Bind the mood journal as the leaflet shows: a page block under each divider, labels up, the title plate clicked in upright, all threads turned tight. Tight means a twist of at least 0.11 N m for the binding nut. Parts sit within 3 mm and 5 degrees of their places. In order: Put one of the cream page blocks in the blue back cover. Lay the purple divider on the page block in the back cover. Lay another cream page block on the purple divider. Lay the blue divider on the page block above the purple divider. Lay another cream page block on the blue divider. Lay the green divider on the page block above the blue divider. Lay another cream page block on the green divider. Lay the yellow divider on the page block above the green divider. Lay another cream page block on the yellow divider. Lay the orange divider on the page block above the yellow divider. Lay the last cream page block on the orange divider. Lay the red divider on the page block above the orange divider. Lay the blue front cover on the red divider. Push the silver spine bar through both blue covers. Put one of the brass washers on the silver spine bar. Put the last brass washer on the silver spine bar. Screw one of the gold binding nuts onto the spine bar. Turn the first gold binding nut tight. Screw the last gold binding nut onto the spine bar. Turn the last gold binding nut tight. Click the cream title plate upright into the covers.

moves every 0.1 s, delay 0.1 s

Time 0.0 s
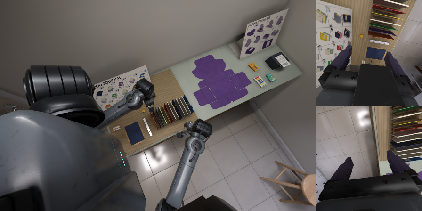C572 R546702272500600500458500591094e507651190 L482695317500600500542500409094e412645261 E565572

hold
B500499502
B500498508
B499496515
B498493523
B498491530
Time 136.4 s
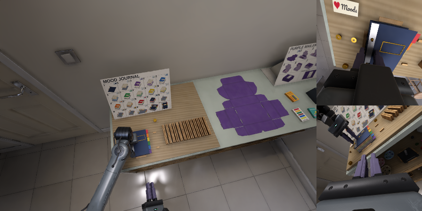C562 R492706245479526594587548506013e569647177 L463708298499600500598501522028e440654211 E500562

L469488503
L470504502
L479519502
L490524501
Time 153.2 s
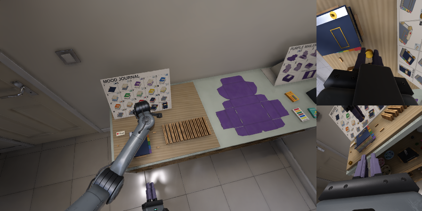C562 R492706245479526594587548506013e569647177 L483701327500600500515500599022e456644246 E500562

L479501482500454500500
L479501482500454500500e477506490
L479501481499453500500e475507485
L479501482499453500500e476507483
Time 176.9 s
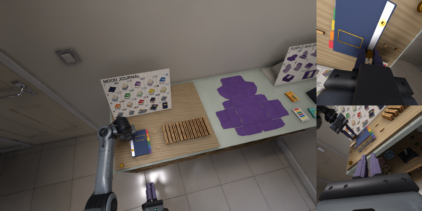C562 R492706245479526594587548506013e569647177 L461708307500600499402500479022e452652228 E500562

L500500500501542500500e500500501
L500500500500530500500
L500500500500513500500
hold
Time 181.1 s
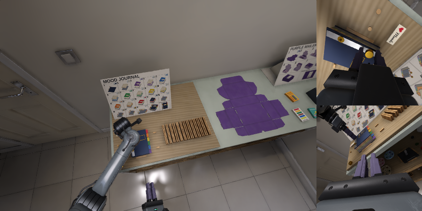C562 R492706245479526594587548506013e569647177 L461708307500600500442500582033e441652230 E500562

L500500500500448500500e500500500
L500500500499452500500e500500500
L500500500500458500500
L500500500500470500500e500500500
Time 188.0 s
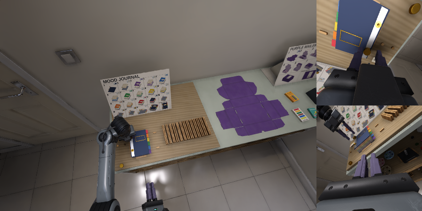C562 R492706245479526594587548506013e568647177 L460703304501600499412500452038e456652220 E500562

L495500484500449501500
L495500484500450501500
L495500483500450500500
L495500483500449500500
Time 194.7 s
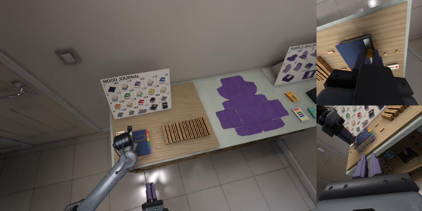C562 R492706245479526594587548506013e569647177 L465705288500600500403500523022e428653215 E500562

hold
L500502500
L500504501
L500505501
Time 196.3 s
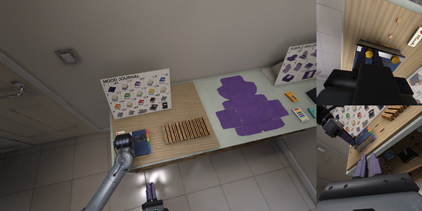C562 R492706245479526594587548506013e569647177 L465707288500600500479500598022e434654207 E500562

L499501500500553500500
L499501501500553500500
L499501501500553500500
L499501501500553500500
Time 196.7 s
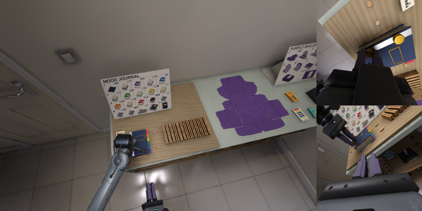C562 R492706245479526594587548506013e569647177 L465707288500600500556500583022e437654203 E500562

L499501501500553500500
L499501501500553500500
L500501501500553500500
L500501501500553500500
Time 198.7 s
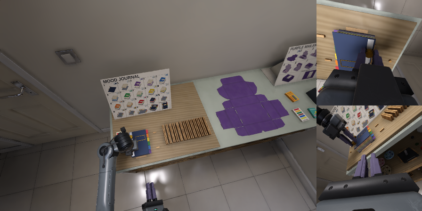C562 R492706245479526594587548506013e569647177 L465707288500600500400500491022e457653208 E500562

L500501500500546500500e499500500
L500501500500537500500
L500501500500522500500
hold
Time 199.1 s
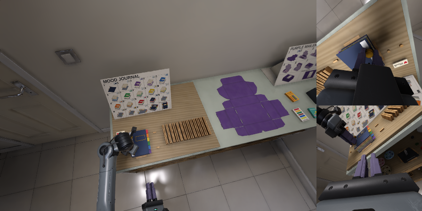C562 R492706245479526594587548506013e569647177 L465707288500600500415500553022e458653209 E500562

hold
L500501500500500500511
hold
hold
hold
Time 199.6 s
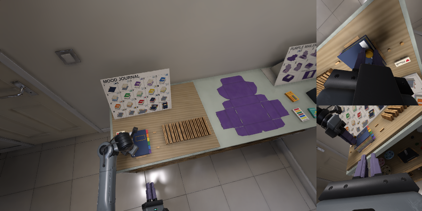C562 R492706245479526594587548506013e569647177 L465707288500600500416500554022e459653209 E500562

L499500500500497500500
L500499500500484500500
L500500500500469500500
L500500500500458500500
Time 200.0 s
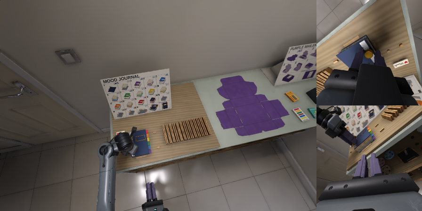C562 R492706245479526594587548506013e569647177 L465707288500600499411500545033e458653208 E500562

L500500500500451500500
L500500500500448500500
L500500500500448500500
L500500500500448500500
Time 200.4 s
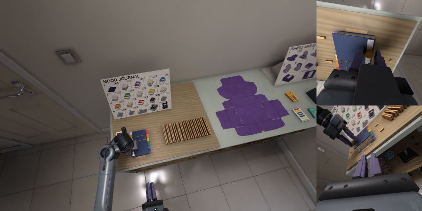C562 R492706245479526594587548506013e569647177 L465708288501600499403500474033e453653205 E500562

L500500500500448500500
L500500500500448500500
L500500500500448501500
L500500500500448501500
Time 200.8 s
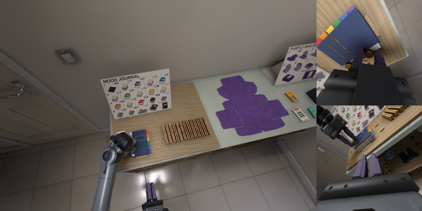C562 R492706245479526594587548506013e569647177 L465707288501600500452500412033e449654202 E500562

L500500500500448500500
L500500500500448500500
L500500500500448500500
L500500500501448500500
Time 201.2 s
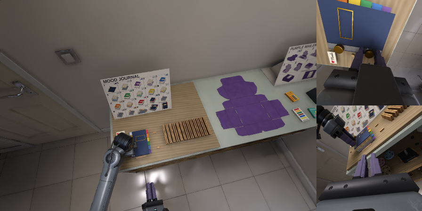C562 R492706245479526594587548506013e569647177 L465708288500600500530500404033e444654201 E500562

L500500500500448500500
L500500500500448500500
L500500501500448500500
L500500500500448500500
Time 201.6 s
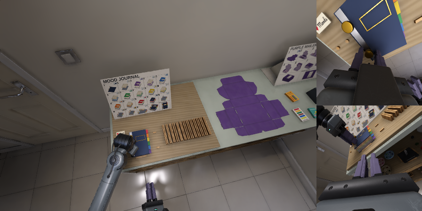C562 R492706245479526594587548506013e569647177 L465707288500600501594500465033e439654201 E500562

L500500500500449500500
L500500500500449500500
L500500500500448500500
L500500500500448500500
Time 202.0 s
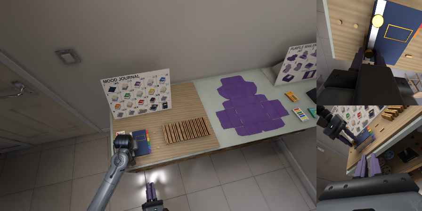C562 R492706245479526594587548506013e569647177 L465707288500600501594500533033e437654203 E500562

L500500500499448500500e492499514
L500500500499448500500
L500500500500448500500
L500500499500448500500
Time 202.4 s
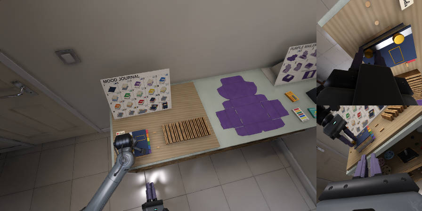C562 R492706245479526594587548506013e569647177 L465708288500600500541500591033e433654209 E500562

L500500500500448500500
L500500501500448500500
L500500500500449500500e495499511
L500500499499449500500e497499505
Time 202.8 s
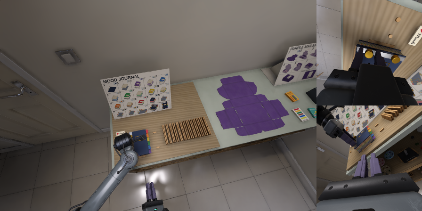C562 R492706245479526594587548506013e569647177 L465708288500600500462500593033e431653214 E500562

L500500500499449500500e499499502
L500500500500454500500e500500501
L500500500500463500500e500500499
L500500500500479500500
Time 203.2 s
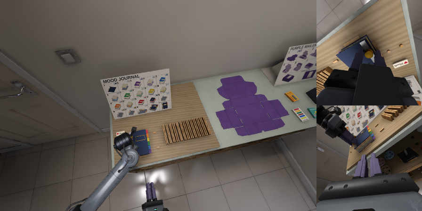C562 R492706245479526594587548506013e569647177 L465708288501600500409501541033e431653215 E500562

hold
hold
L500500500500500500495
hold
hold
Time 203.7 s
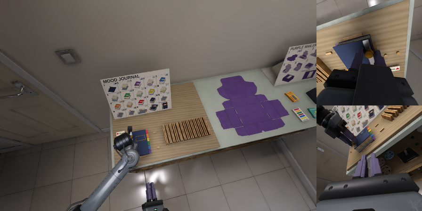C562 R492706245479526594587548506013e569647177 L465707288501600500403501524033e431653215 E500562

hold
L500500500500500500495
hold
L500500500500500500495
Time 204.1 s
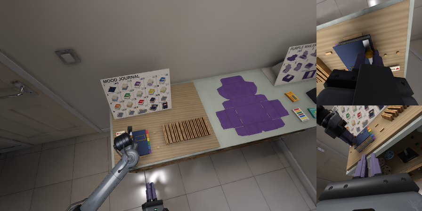C562 R492706245479526594587548506013e569647177 L465707288501600500403501523023e431653215 E500562

hold
L500500500500503500500
L500500500500516500500
L500500500500531500495
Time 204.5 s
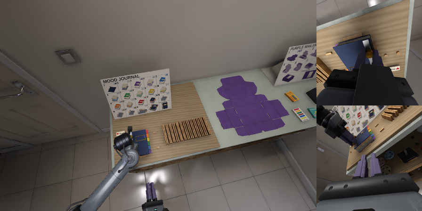C562 R492706245479526594587548506013e569647177 L465707288501600500403501525022e431653215 E500562

L500500500500542500500
L500500500500549500500
L500500500500551500500
L500500500500552500500
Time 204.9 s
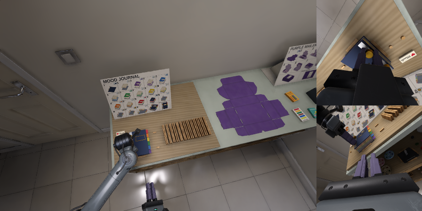C562 R492706245479526594587548506013e569647177 L465707288500600499435501576022e432653211 E500562

L500500500500552500500
L500500500500552500500
L500500500500552500500
L500500500500552500500
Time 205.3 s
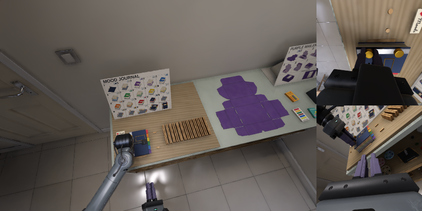C562 R492706245479526594587548506013e569647177 L465708288500600499509501600022e435654206 E500562

L500500500500552500500
L500500500500552500500
L500500500500552500500
L500500500500552500500
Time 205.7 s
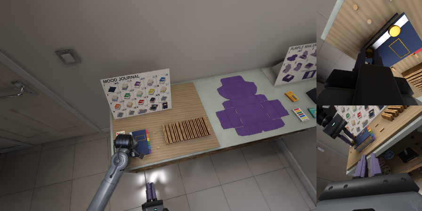C562 R492706245479526594587548506013e569647177 L465708288499600500578500562022e437654203 E500562

L500500500500552500500
L500500500500552500500
L500500500500552500500
L500500500500552500500
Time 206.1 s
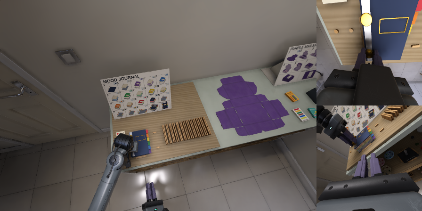C562 R492706245479526594587548506013e569647177 L465708288500600501597501476022e442654200 E500562

L500500500500552500500
L500500500500552500500
L500500500500552500500
L500500500500552500500
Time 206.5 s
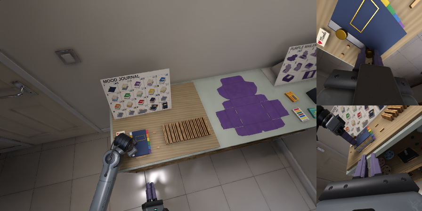C562 R492706245479526594587548506013e569647177 L465708288500600501550501413022e446654201 E500562

L500500500500552500500
L500500500500552500500
L500500500500552500500
L500500500500552500500
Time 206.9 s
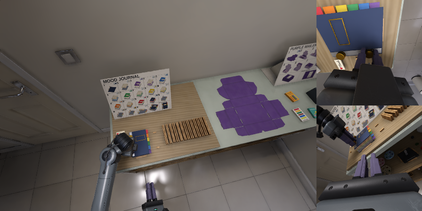C562 R492706245479526594587548506013e569647177 L465708288501600500482501402022e450654202 E500562

L500500500500552500500
L500500500500552500500
L500500500500552500500
L500500500500552500500e506499506
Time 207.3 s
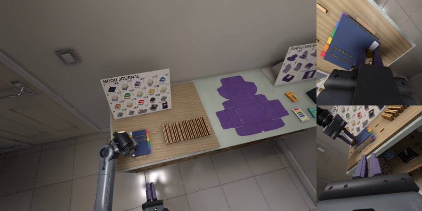C562 R492706245479526594587548506013e569647177 L465708288501600500412501453022e456653207 E500562

L500500500500552500500e500500502
L500500500500551500500e500500502
L500500500500545500500e501500502
L500500500500537500500
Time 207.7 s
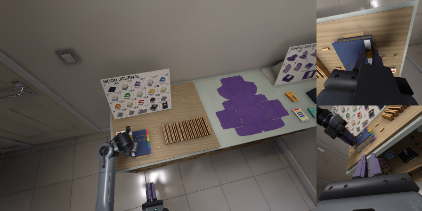C562 R492706245479526594587548506013e568647177 L465708288500600499404500529022e457653208 E500562

L500500500500521500500
L500500500500507500500
hold
hold
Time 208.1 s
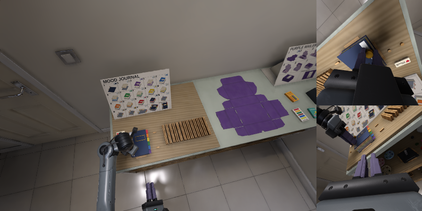C562 R492706245479526594587548506013e568647177 L465708288500600499416501554022e458653209 E500562

L500500500500499500511
hold
L500500500500500500500
hold
hold
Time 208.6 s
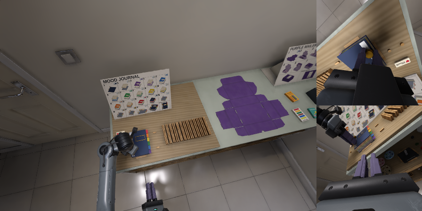C562 R492706245479526594587548506013e568647177 L465708288500600499415501553022e458653209 E500562

hold
L500500500500497500500
L500500500500484500500
L500500500500470500500
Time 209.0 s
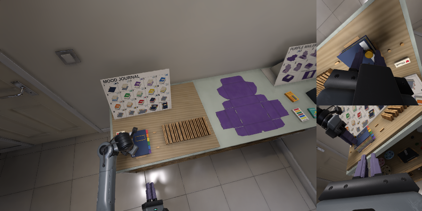C562 R492706245479526594587548506013e569647177 L465708288500600499414501552033e458653209 E500562

L500500500500458500500
L499500500500451500500
L500500500500448500500
L500500500500448501500
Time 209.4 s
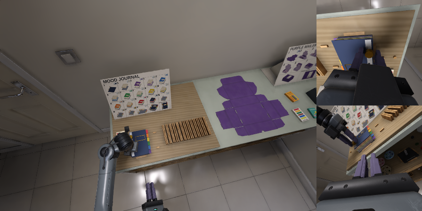C562 R492706245479526594587548506013e569647177 L465708288501600499400501495033e454653206 E500562

L500500500500448501500
L500500500501448500500
L500500500501448500500
L500500500500448500500
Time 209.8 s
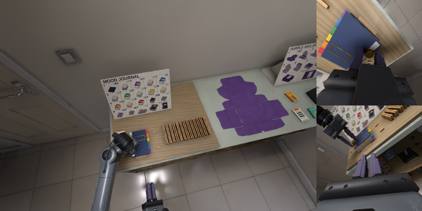C562 R492706245479526594587548506013e569647177 L465708288501600500435500424033e449654202 E500562

L500500500500448500500
L500500500500448500500
L500500500500448500500
L500500500500449500500
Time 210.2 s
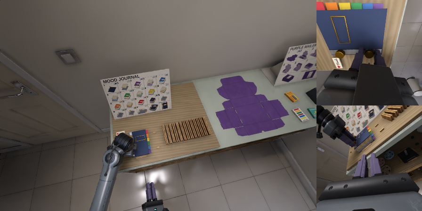C562 R492706245479526594587548506013e569647177 L465708288500600500520500402033e444654200 E500562

L500500500500449500500
L500500500500448500500
L500499501500448500500
L500500500500448500500
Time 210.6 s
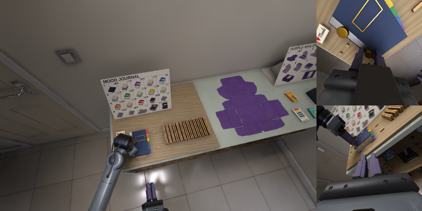C562 R492706245479526594587548506013e569647177 L465708288500600500579500438033e441654201 E500562

L500500500500448500500
L500500500500448500500
L500500500500448500500
L500500500500448500500
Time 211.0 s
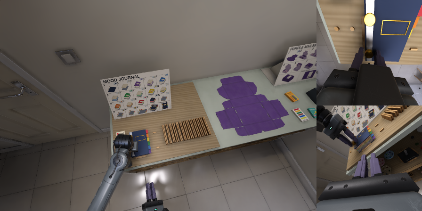C562 R492706245479526594587548506013e568647177 L465708288500600500599500514033e437654203 E500562

L500500500500448500500
L500500500500448500500
L500500500499448500500
L500500500499448500500
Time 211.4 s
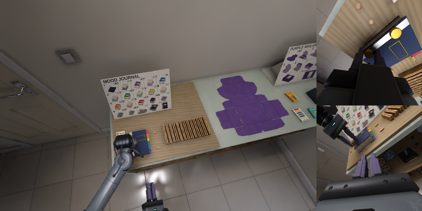C562 R492706245479526594587548506013e569647177 L465708288500600501558500581033e434654206 E500562

L500500500500448500500
L500500500500449500500e492499516
L500500500500448500500
L500500501500448501500e495499511
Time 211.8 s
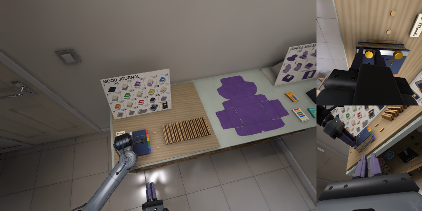C562 R492706245479526594587548506013e569648177 L465708288500600500482500598033e432653212 E500562

L500500500499448500500
L500500499500449500500e500499502
L500500500500455500500e501500497
L500500499500463500500e501501498
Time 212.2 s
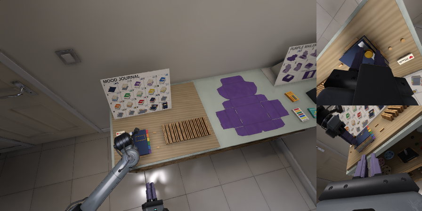C562 R492706245479526594587548506013e569647177 L465708288500600500417500556033e431653216 E500562

L500500500500479500500
L500500500
L500500500500499500500
hold
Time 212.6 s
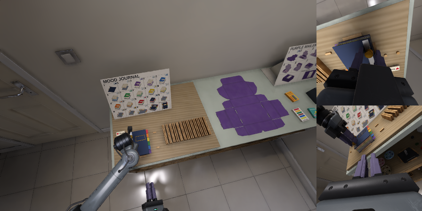C562 R492706245479526594587548506013e569647177 L465708288500600500403500524033e431653215 E500562

L500500500500500500495
hold
hold
hold
L500500500500500500495
